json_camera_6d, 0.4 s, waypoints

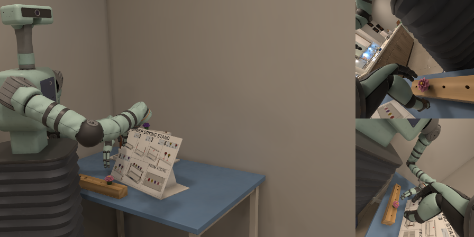R -241 100 1647, -17 91 39, -55 -41 73, 15, tips 13 20 104, 13 59 105, 6 36 62. L -343 220 1882, 2 98 20, -10 -20 97, 58, tips 13 -4 105, 20 -74 106, 5 -74 105. Base. Camera 746, -2 -98 -21
{"right": {"position": [-0.241, 0.100, 1.647], "rotation": [-0.819, 0.095, -0.567, -0.550, -0.414, 0.725], "gripper": 0.015, "thumb": [0.013, 0.020, 0.104], "index": [0.013, 0.059, 0.105], "middle": [0.006, 0.036, 0.062]}, "left": {"position": [-0.343, 0.220, 1.882], "rotation": [-0.995, 0.038, -0.095, -0.101, -0.200, 0.975], "gripper": 0.058, "thumb": [0.013, -0.004, 0.105], "index": [0.020, -0.074, 0.106], "middle": [0.005, -0.074, 0.105]}, "base": [0.000, 0.000, 0.000]}

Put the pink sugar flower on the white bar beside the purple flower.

{"right": {"position": [-0.241, 0.099, 1.647], "rotation": [-0.818, 0.095, -0.567, -0.550, -0.414, 0.725], "gripper": 0.015, "thumb": [0.013, 0.020, 0.105], "index": [0.013, 0.059, 0.105], "middle": [0.006, 0.037, 0.062]}, "left": {"position": [-0.334, 0.243, 1.848], "rotation": [-1.000, 0.016, 0.025, 0.021, -0.208, 0.978], "gripper": 0.058, "thumb": [0.013, -0.003, 0.105], "index": [0.020, -0.075, 0.106], "middle": [0.005, -0.075, 0.105]}, "base": [0.000, 0.000, 0.000]}
